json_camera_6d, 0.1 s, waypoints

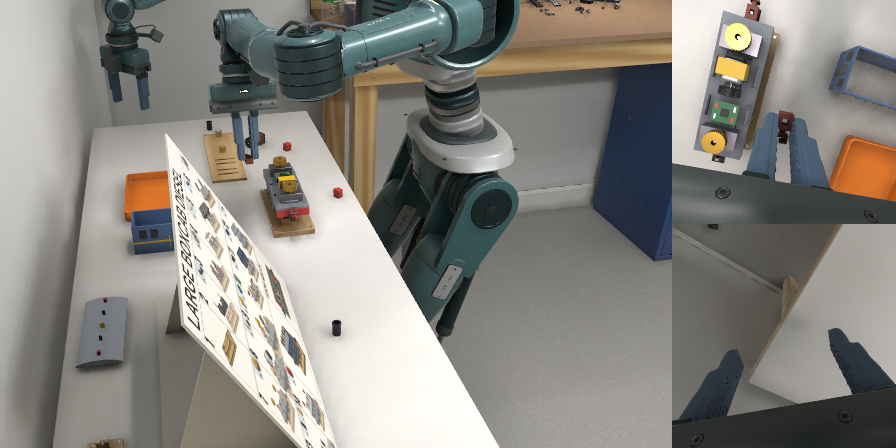R -466 -282 1655, -1 87 50, 83 28 -48, 78. L -153 -124 1262, 6 96 26, -96 13 -25, 12. Base. Camera 1485, 0 -87 -49
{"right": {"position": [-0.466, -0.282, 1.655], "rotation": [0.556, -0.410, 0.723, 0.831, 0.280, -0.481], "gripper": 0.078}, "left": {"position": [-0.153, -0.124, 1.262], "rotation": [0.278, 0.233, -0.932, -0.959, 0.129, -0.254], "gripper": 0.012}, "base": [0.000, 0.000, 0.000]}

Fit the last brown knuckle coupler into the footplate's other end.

{"right": {"position": [-0.466, -0.281, 1.655], "rotation": [0.556, -0.409, 0.723, 0.831, 0.280, -0.481], "gripper": 0.078}, "left": {"position": [-0.123, -0.167, 1.318], "rotation": [0.290, 0.235, -0.928, -0.954, 0.142, -0.262], "gripper": 0.000}, "base": [0.000, 0.000, 0.000]}
